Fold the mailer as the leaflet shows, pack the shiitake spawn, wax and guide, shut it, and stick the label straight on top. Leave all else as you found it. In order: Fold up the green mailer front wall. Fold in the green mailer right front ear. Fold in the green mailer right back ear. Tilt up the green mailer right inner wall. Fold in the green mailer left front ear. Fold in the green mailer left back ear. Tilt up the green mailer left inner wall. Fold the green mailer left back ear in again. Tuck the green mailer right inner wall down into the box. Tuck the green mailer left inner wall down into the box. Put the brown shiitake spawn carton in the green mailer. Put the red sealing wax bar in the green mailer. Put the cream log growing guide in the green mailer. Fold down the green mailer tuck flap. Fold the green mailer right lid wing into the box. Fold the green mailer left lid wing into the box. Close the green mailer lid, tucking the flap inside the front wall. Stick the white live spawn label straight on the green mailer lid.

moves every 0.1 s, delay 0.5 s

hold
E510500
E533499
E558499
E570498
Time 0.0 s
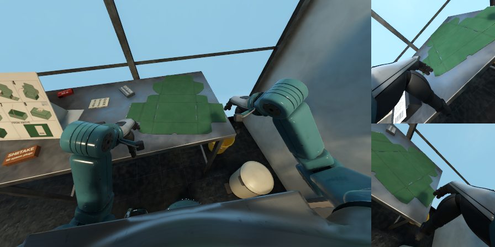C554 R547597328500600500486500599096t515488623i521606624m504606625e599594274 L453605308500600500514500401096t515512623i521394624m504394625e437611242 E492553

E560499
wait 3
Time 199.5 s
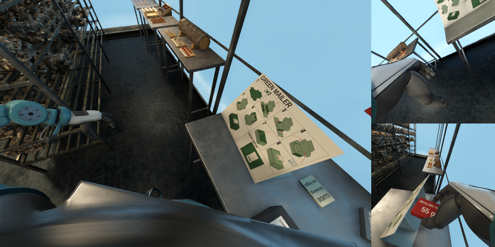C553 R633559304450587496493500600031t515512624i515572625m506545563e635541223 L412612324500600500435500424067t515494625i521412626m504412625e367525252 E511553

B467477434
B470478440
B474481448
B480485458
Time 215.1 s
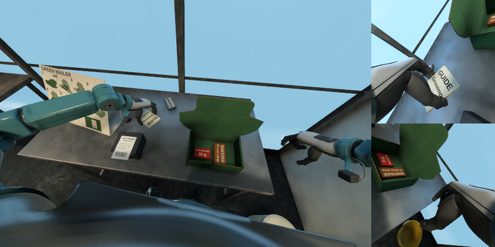C553 R600609299500600500471500596041t515508624i515585625m506543574e636538214 L457618346501600502435502424069t516496625i521412626m504412626e382561284 E511553

L557501469500520499500t499486500
L561502480499520500500
L565503490499520500500
L567504496500520500500e564507529
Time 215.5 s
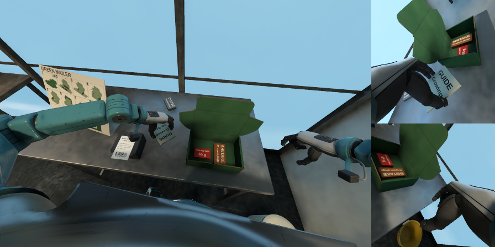C553 R600609299500600500471500596041t515508624i515585625m506543574e636538213 L478617325501600501415502447069t516496625i521412626m504412626e387565288 E511553

L567504498500520499500
L564506498500519499500
L558510498500517499500
L542520499501512499500
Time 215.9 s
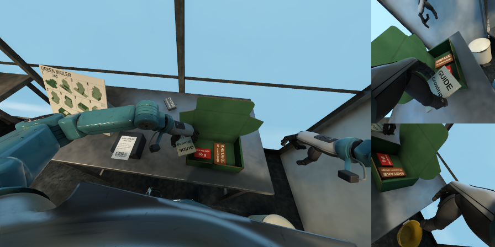C553 R600609299500600500471500596041t515508624i515585625m506543574e636538213 L504618313501600500403502475069t515496625i521412626m504412626e404574298 E511553

L525530500501507499500
L510535500500503499500
L502535500
L499529501
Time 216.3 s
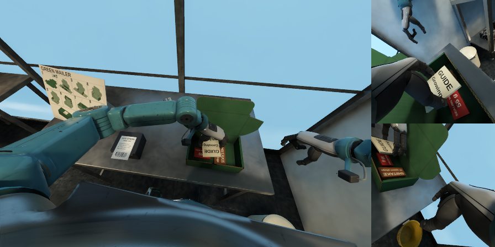C553 R600609299500600500471500596041t515508624i515585625m506543574e636538213 L532620312501600499400501504069t515496624i521412626m504412626e432576309 E511553

L500520500
L500510500
hold
hold
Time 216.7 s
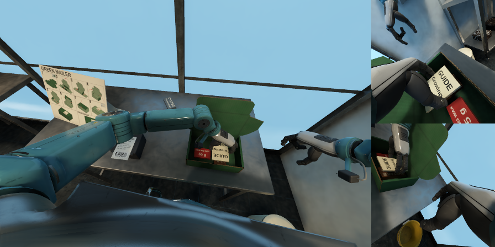C553 R600609299500600500471500596041t515508624i515585625m506543574e636538213 L541633312502600499401502514069t515496624i521412626m504412626e446580307 E511553

Lt501489500i500506500m500504499
Lt500496500i500502500m500501500
Lt500501500i500499500m500499500
Lt500501500i500499500m500499500
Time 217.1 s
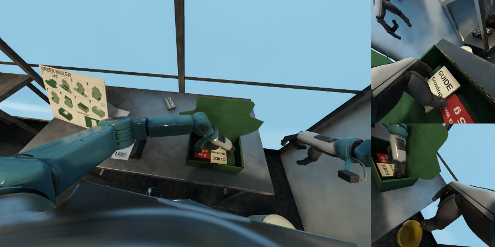C553 R600609299500600500471500596041t515508624i515585625m506543574e636538213 L541640312502600500401502514069t515496624i521412626m504412626e447584304 E511553

Lt500502500i500498500m500498500
Lt500502500i500498500m500498500
Lt500505500i500494500m500493500
Lt500505500i500493500m500493500
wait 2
L500498500
L500485500
L500468500
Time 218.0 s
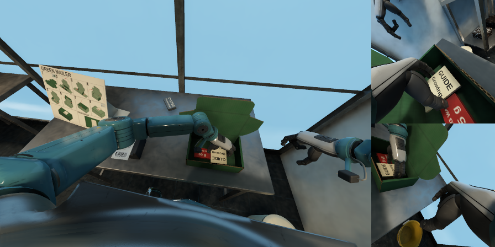C553 R600609299500600500471500596041t515508624i515585625m506543574e636538213 L541640312502600500401502514078t515501624i521408626m504408626e447584304 E511553

L500453500
L500447500e498476516
L500465500
L500488500
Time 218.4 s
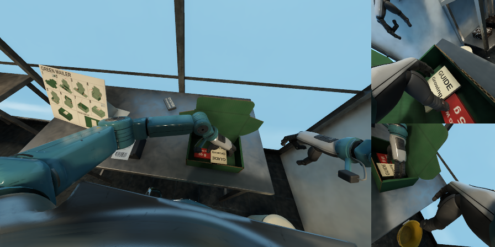C553 R600609299500600500471500596041t515508624i515585625m506543574e636538213 L541640312502600500401502514086t515504624i521403626m504403626e447584304 E511553

L500499500
hold
hold
hold
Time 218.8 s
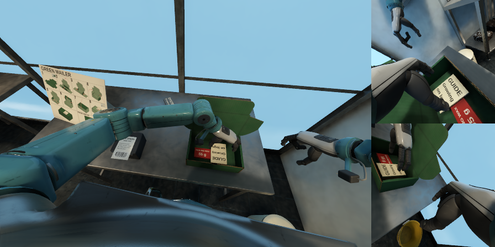C553 R600609299500600500471500596041t515508624i515585625m506543574e636538213 L541622312502600500401502514087t515504624i521403626m504403625e446576309 E511553

hold
L501500499
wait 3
Rt500499500i500501500
Rt500495501i501507501m500501511
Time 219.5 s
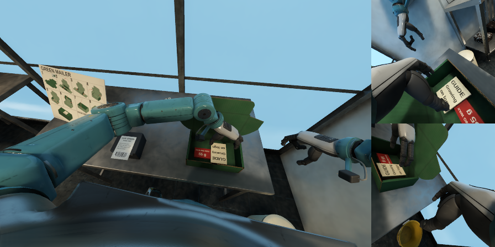C553 R600609299500600500471500596041t515508624i515585625m506543574e636538213 L541619312502600500401502514087t515504624i521403626m504403625e446575310 E511553

Rt500488501i504514501m499510532
Rt500484499i505514500m498538546
Rt500486498i505512498m498559537
Ri503507498m499544518
Rm500525502
Rm500512499
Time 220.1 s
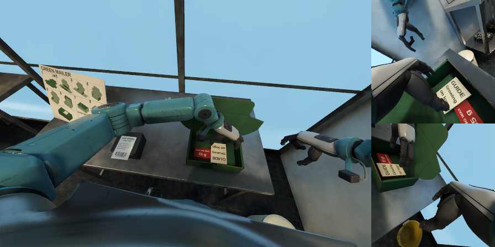C553 R600609299500600500471500596047t515505625i515590626m506543582e636538213 L541619312502600500401502514087t515504624i521403626m504403625e446575310 E511553

hold
B497498501
B489489504
B478478508
